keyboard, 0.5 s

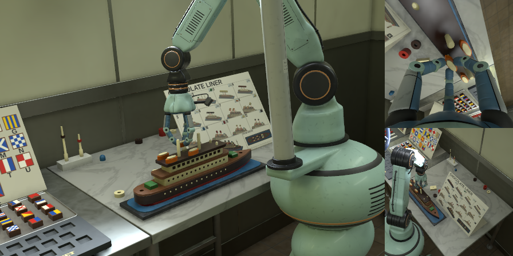R -58 454 1321, 1 99 -12, -38 -10 -92, 17, tips 0 -15 145, 16 9 146, -13 9 146. Base. Camera 1430, -2 30 95, 100 6 0

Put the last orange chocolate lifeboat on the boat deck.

> d4 f6 w2 i3 e2 l1 x15
